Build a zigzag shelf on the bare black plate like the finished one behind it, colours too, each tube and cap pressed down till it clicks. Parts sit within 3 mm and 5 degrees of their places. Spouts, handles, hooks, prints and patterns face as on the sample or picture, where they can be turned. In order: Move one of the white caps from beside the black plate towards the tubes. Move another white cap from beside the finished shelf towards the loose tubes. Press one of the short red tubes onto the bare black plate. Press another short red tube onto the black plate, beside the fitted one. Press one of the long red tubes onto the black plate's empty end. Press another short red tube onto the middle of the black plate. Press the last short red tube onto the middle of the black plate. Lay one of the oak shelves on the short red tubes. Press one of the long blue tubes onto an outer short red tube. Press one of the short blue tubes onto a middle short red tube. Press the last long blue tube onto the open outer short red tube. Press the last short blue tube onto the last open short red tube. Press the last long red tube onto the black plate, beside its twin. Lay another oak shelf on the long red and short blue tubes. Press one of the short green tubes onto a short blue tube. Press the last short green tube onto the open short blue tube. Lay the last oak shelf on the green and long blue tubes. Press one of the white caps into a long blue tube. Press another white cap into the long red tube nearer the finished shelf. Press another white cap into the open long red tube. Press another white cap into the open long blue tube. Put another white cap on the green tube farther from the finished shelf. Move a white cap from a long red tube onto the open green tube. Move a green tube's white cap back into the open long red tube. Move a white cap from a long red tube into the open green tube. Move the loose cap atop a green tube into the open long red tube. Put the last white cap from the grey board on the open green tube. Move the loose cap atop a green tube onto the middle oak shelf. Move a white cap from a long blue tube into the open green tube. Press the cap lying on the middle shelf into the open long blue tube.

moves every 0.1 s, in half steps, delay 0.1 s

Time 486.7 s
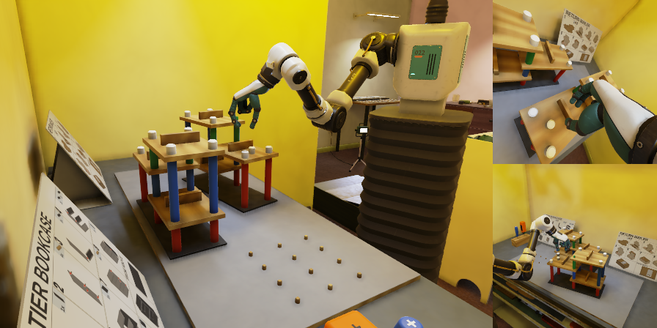C517 R500549505498600500405498530030t515524625i524569625m506570625r490540566l479540559e576550539

R431450559500506500500
R430458560500506500500
R426466563500506500500
R425476565500506500500
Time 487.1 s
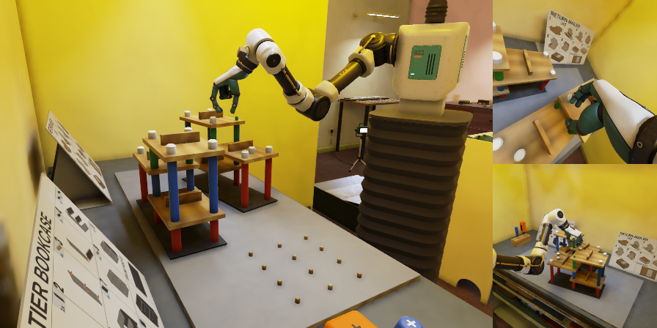C517 R484540517500600500406500534030t515524625i524569625m506570625r490540566l479540559e562540545

R427484566500506500500
R428490568502506501500
R428494568502506501500
R430498569499504502500
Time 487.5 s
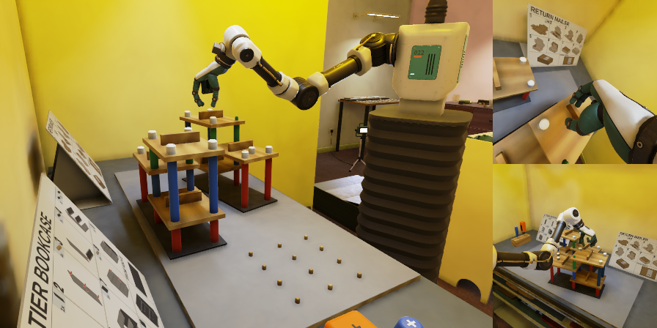C517 R468538531501600501408501539030t515524625i524569625m506570625r490540566l479540559e553531552

R433500571499504502500
R444506563501504503500
R456510554501504503500
R472510537
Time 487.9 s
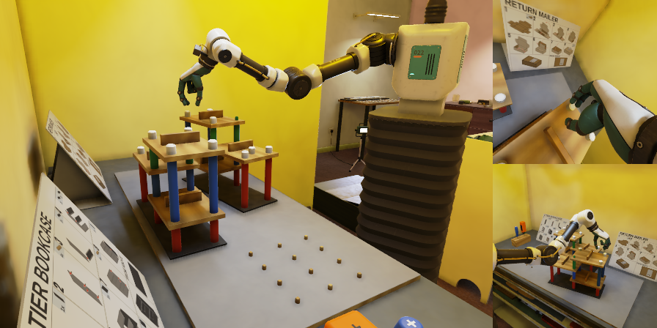C517 R454540545501600501409501541030t515524625i524569625m506570625r490540566l479540559e548522557

R486506522499502502500
R497502510
hold
hold
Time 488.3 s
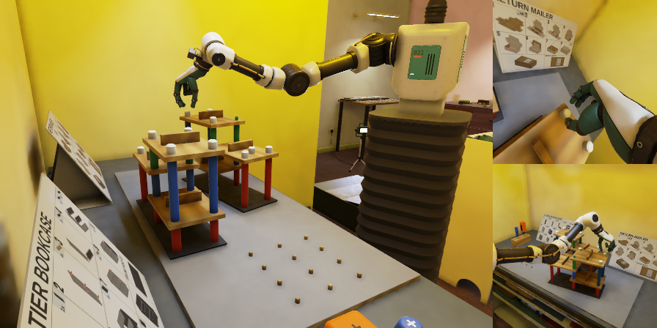C517 R450542549501600500409501543030t515524625i524569625m506570625r490540566l479540559e546519559

hold
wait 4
R505502498
R505510498
R505514498
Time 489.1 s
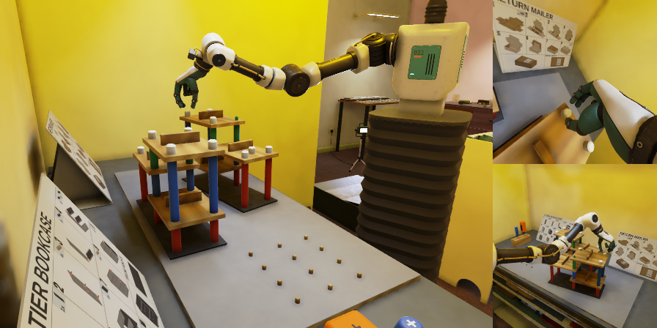C517 R450542549500600500409500542030t515524625i524569625m506570625r490540566l479540559e547520559

R506514501499500502500
R506518501
R504518502
R504516500
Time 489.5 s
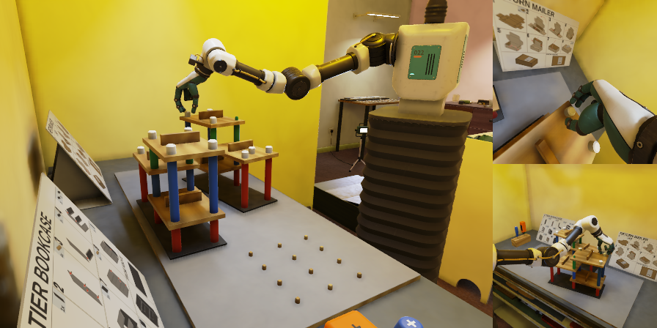C517 R450547549500600500409500542030t515524625i524569625m506570625r490540566l479540559e547523560

R504510500t500505500i500496500m500495500
R504506500
Rt500505500i500496500m500495500
Rt500505500i500496500m500495500
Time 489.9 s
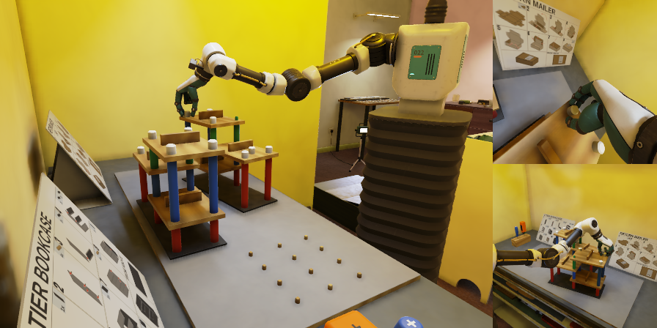C517 R450549549500600500409500542023t515527625i524566625m506565625r490540566l479540559e548524561

Rt500505499i500496500m500495500
Rt500506500i500496500m500501500
Rt500505500i500495500m500502500
Rt500505500i500501500
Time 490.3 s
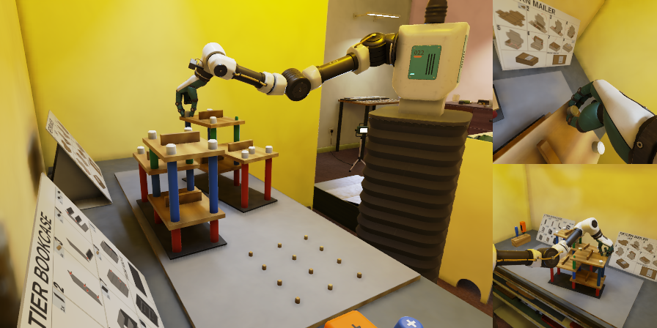C517 R450549549500600500409500542016t515532625i524562625m506564626r490540566l479540559e548524561

Rt501507498i499497499m500495499
Rt502520492i498490496m499489495r500500497l500500498
Rt504531485i497482493m499483492
R504498505492500503500t504534483i497482493m499483492r500500497l501500497
R506496505482500504500r500500497
